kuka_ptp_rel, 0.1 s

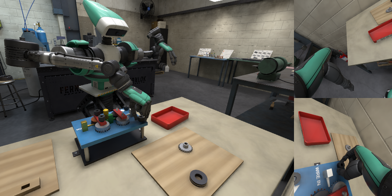R joints 128 72 -123 106 96 -46 3, 538 -285 103, 0 0 -100, 88 48 0, 11, tips 17 29 124, 17 64 127, 7 45 63, -10 43 56, -22 42 51. L joints 90 78 -45 139 84 -97 57, 378 228 252, 1 0 -100, -100 0 -1, 96, tips 15 12 123, 21 -106 124, 4 -106 125, -13 -107 122, -28 -104 102. Torso joints 230. Base. Camera 828 -694 383, -51 78 -36, 83 55 3

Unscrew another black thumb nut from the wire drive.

R: PTP_REL {A1 0.09, A2 0.03, A3 0.06, A4 0.07, A5 0.00, A6 -0.13, A7 0.06}
R: GRIP(11.9)
R: SET_thumb({thumb_x 0.0, thumb_y -1.2, thumb_z 0.2})
L: PTP_REL {A1 0.00, A2 0.07, A3 0.02, A4 0.03, A5 0.04, A6 0.04, A7 -0.01}
